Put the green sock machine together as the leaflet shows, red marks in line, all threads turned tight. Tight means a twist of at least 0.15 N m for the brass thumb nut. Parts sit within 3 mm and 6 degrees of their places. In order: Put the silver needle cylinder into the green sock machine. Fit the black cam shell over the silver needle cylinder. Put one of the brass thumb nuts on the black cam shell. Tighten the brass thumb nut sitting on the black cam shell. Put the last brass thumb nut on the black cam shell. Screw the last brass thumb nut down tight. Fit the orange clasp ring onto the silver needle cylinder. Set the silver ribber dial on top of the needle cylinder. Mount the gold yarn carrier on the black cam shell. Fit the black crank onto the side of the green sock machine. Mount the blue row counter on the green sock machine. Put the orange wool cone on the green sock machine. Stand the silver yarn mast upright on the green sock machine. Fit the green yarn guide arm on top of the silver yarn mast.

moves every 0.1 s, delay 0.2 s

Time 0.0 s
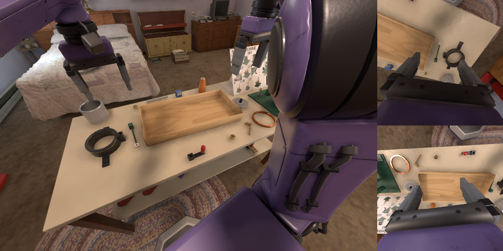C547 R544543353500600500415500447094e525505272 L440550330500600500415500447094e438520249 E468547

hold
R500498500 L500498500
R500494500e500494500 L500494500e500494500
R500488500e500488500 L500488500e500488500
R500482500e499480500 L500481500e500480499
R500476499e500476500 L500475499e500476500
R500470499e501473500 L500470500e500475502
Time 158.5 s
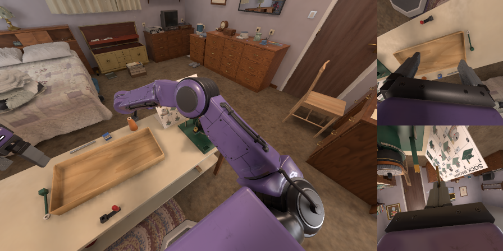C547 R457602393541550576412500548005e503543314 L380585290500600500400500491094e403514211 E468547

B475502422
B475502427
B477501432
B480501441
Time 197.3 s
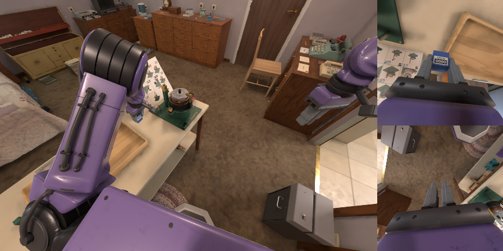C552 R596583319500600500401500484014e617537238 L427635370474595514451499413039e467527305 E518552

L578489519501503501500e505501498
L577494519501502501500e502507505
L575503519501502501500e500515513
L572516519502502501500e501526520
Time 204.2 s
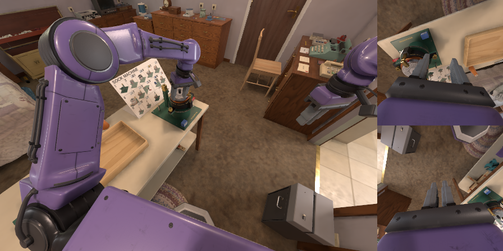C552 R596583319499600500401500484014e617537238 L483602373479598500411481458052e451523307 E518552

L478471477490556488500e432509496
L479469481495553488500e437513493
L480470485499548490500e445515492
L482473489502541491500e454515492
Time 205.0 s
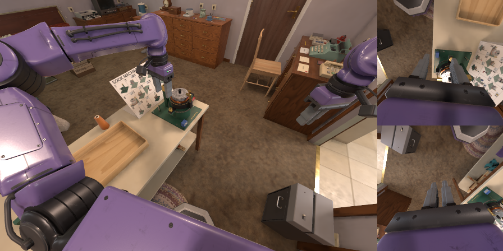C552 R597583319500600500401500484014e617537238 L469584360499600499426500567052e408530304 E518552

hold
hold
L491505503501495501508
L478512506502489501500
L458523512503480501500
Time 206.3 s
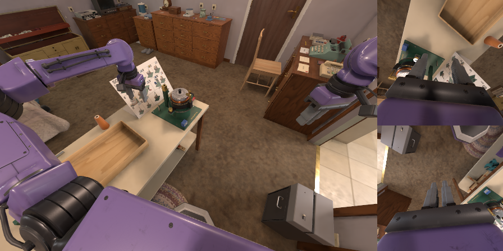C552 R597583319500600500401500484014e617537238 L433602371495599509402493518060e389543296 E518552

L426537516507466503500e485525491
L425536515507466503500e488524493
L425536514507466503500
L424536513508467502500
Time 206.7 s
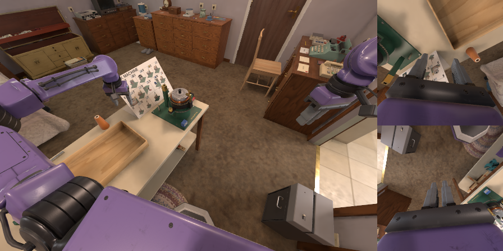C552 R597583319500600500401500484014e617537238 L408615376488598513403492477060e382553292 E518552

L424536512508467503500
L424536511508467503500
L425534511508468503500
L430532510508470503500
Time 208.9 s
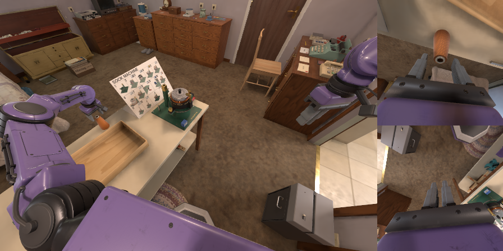C552 R596583319500600500401500484014e617537238 L349651385469594514457500410060e388565304 E518552

L500505500
hold
hold
hold
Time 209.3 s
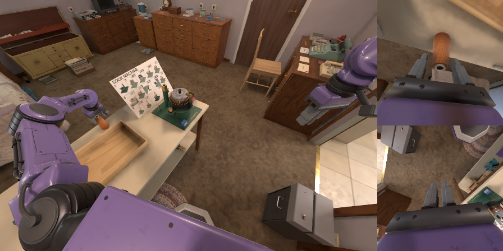C552 R596583319500600500401500484014e617537238 L348656386469594514457500410060e390568306 E518552

hold
L500500500500500500494
hold
L500500500500500500494
hold
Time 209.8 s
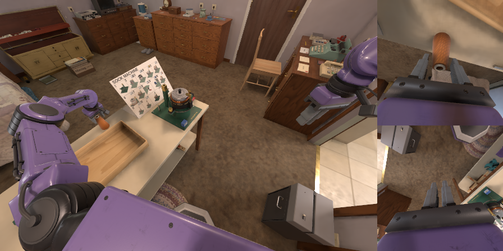C552 R596583319500600500401500484014e617537238 L348656386469594515457500410054e390568306 E518552

L500500500500500500494
hold
L500500500500500500494
hold
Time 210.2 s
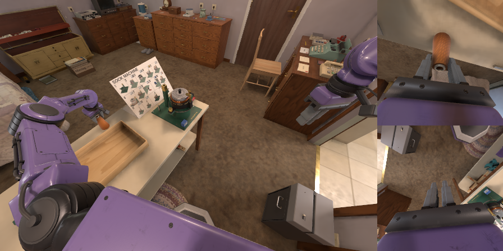C552 R596583319500600500401500484014e617537238 L348656386469594515457500410042e390568306 E518552

L500500500500500500494
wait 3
L500493500e496499497
L503484501500501500500
L511471506500504500500
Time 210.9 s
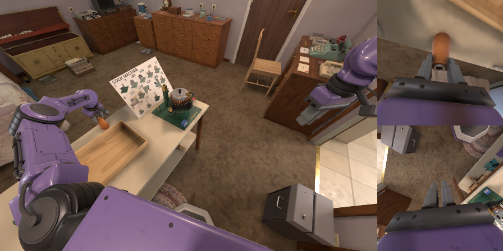C552 R596583319500600500401500484014e617537238 L348656386469594515457500410038e390568306 E518552

L522460511500508500500
L534453516500513499500
L543451520499516499500
L548451522499518499500
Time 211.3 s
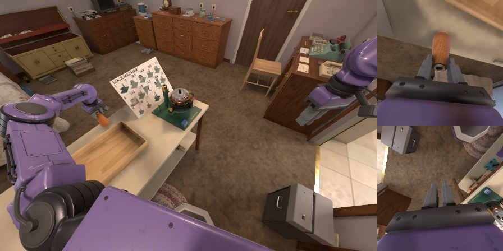C552 R597583319500600500401500484014e618537238 L352647388470594516452500412038e388565304 E518552

L550452523499518500500e506483500
L550452522500518500500
L550453522500519500500
L551455522500519499500
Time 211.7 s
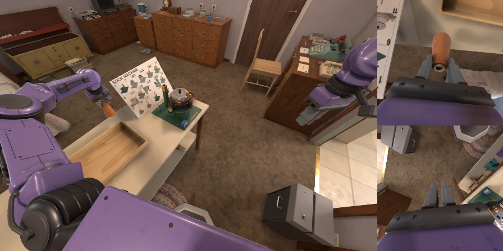C552 R596583319500600500401500484014e617537238 L370628396475594522433500426038e389556303 E518552

L552460522500520499500
L555473523500520499500
L558489523500521500500
L561507523500522500500
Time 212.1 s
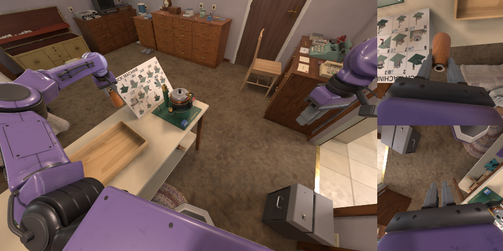C552 R596583319500600500401500484014e617537238 L386615403481595526419500441038e393552305 E518552

L563519524500523500500
L563526523501523500500e527513523
L563528523501522500500e529517522
L563530521501522500500
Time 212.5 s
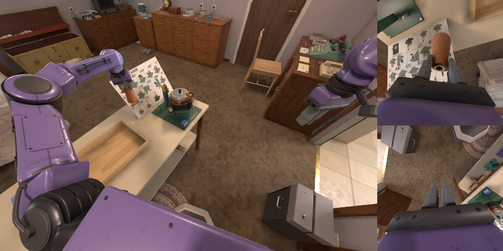C552 R596583319500600500401500484014e617537238 L407617411488595530407500464038e401551311 E518552

L561530520501522500500
L556529518501520499500
L549526515502518499500
L536520511501513500500
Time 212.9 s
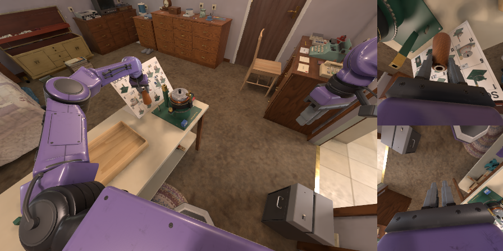C552 R596583319500600500401500484014e617537238 L428627418496595532401500490038e412557319 E518552

L524514507501509500500
L512507504
hold
hold
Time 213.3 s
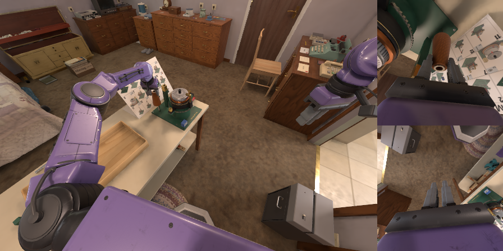C552 R596583319500600500401500484014e617537237 L440634422502594533400500505038e422563323 E518552

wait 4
L500503499501500500500
L499508499
L499513499
L499515499
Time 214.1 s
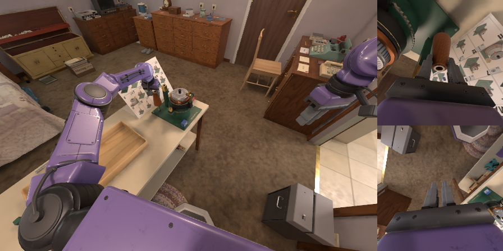C552 R596583319500600500401500484014e617537238 L441635422502594534400500506038e423564324 E518552

L500513499
L500509499
L501504500
hold
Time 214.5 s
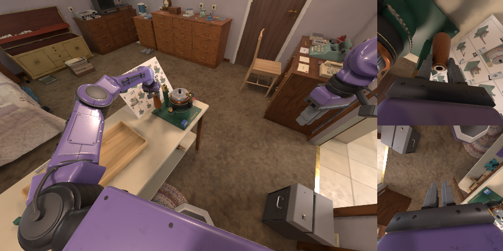C552 R596583319500600500401500484014e617537237 L441640422502594534400500506038e423566324 E518552

L500500500
hold
hold
L500504500
L500509500
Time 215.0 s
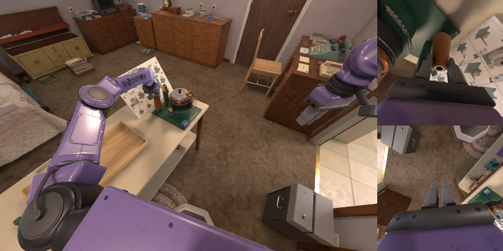C552 R596583319500600500401500484014e617537237 L441641422502594534400500506038e423566324 E518552

L500519500
L499525500
L500529500
L500527500
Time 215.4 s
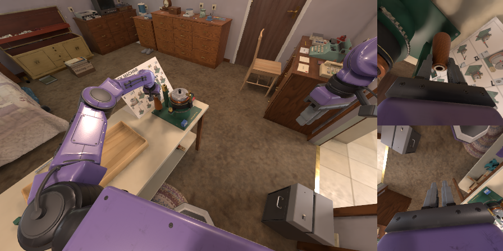C552 R596583319500600500401500484014e617537238 L441645422502594534400500506038e424568324 E518552

L500520499
L500512499
L500505500
hold
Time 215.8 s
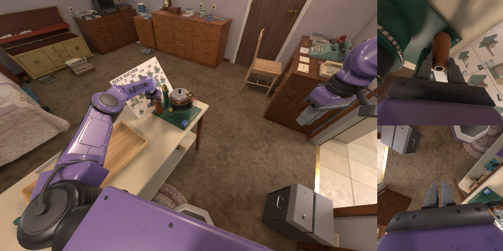C552 R596583319500600500401500484014e617537237 L441654422502594534400500506038e426574325 E518552

L500502500
hold
hold
L500501500500500500518
L500500500
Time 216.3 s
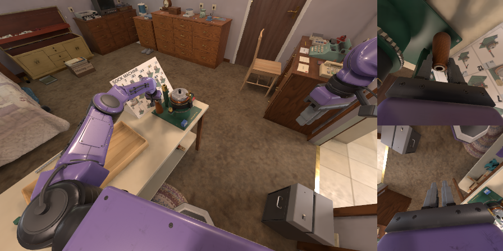C552 R596583319500600500401500484014e617537238 L441654422502594535400500506038e427575325 E518552

hold
hold
hold
hold
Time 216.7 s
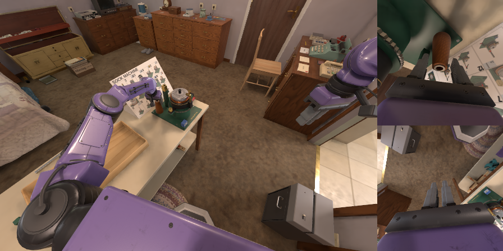C552 R596583319500600500401500484014e617537237 L441654422502594535400500506056e426574325 E518552

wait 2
L499493497
L499485494e485485497
L496473488500498500500e474474493
L491467482499495498500e468468489
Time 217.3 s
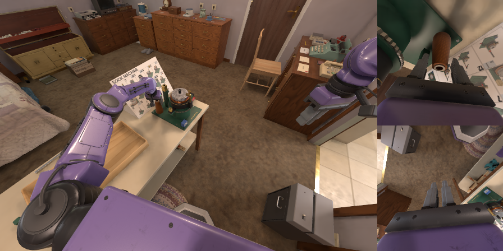C552 R596583319500600500401500484014e617537237 L441654422502594535400500506056e426574325 E518552

L475469473498486495500e458465483
L459478465496477492500e451469475
L444488457495468489500
L437493454494463487494
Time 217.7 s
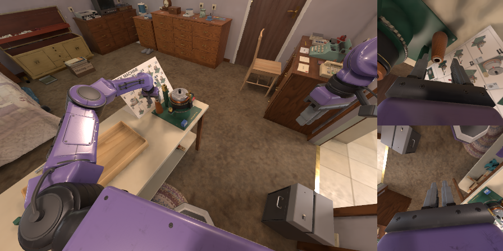C552 R596583319499600500401500484014e617537238 L438644417502594535400502500056e416564322 E518552

L434495452494460486500
L434495451494459486500e445500454
L434495451494458486494e447508450
L433495452494458486500e449521445
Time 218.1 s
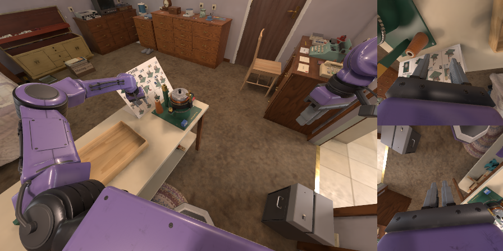C552 R597583319500600500401500484014e617537238 L418640402502595530409514461050e397556310 E518552

L433495452494457485494
L435497453494457485500
L437497454495457485494e472579443
L436498455495457486500e486577450
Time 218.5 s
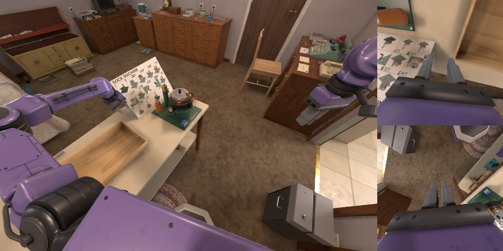C552 R596583319499600500401499484014e617537238 L395637386505596526442524422038e379562292 E518552

L431496454494455486500e495559457
L429495454494455486500e499540465
L430495455494454485500e500525471
L430495456494455485500e500515477
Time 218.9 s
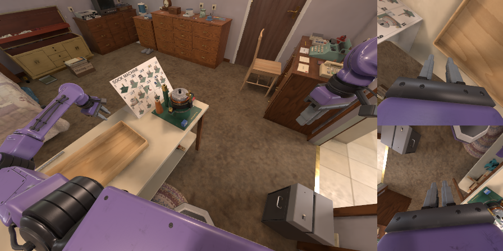C552 R597583319500600500401500484014e618537238 L374636371510596525492526404032e372587274 E518552

L429495457494454485497e499507483
L430495459495455485500e498501488
L435495463496458486500e497497495
L443495468496463487500
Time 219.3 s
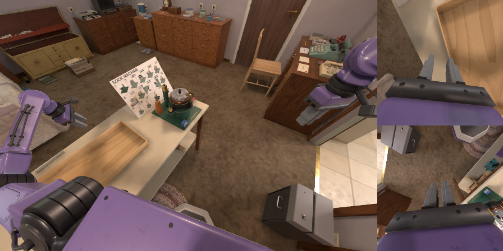C552 R596583319499600500401500484014e617537238 L350634356514596525546516413031e372594265 E518552

L457496476497472490500
L470497484498481494500
L484499491499490497500
hold
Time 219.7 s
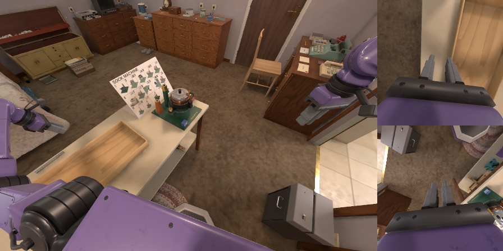C552 R597583319500600500401500484014e617537238 L331632345518594528581503441029e371593264 E518552

hold
hold
B500500499
B500500493
B500500482
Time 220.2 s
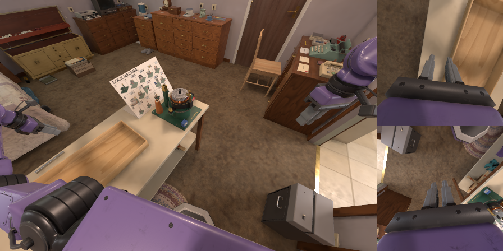C552 R596583319500600500401500484014e617537238 L326632343518594529586500449029e371592264 E518552

B500500467
R502500499 L502499501 B500500454
B500500443
L502499502 B500500434
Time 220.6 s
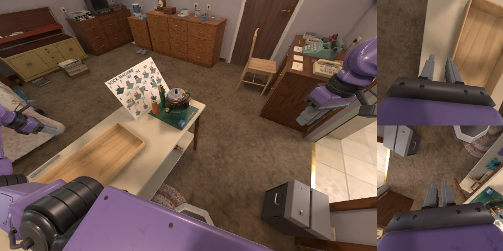C552 R597583319500600500401500484014e618537238 L327632343518594529586500449029e371592264 E518552

R501500499 B500500426
R501500499 B500500421
L501499500 B500500419
L501499500 B500500419
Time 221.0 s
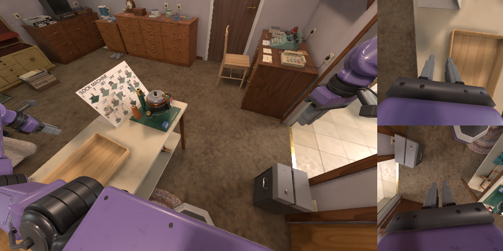C552 R597583319500600500401500484014e617537237 L327632344518594529586500449029e371591264 E518552

B500500422
B500500427
B500500434
B500500443
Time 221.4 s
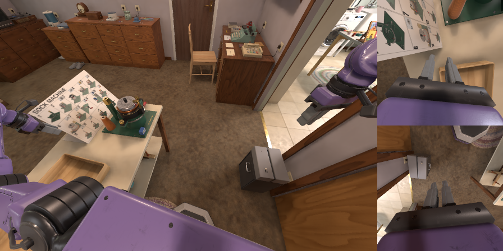C552 R597583318499600500401500484014e617537237 L327632344518594529586500448029e371591264 E518552

R499500500 L499500499 B500500455
B500500469
L498500498 B500500482
R498500501 L498501498 B497500494
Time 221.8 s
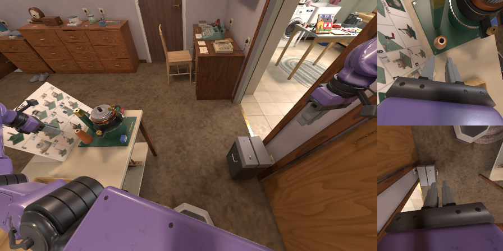C552 R597583318499600500401499484014e617537237 L327632344518594529586500449029e371591264 E518552

L498501498 B487500500
B472500501
B457500501
B446500501
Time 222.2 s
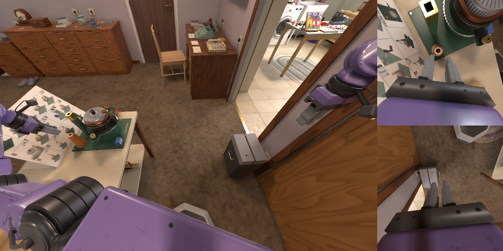C552 R596584318499600500401499484014e617536236 L326632343517594529586500449029e370591263 E518552

B439500501
B438500500
R500500501 B442500500
B451500500
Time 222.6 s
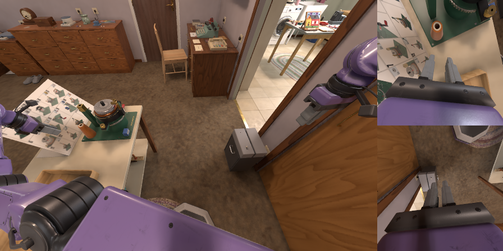C552 R597583319500600500401500484014e616537235 L326632343518594529586500449029e370591261 E518552

B464500500
B480500500
B493500503
B500500512
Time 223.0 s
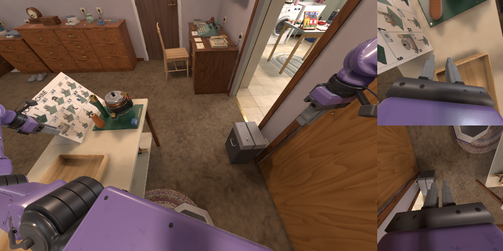C552 R597583319500600501401500484014e618537239 L327632344518594530586500449029e371592265 E518552

B501500525
R499500501 L499500499 B501500540
R497498498 L497500496 B500500552
L497500496 B500500563
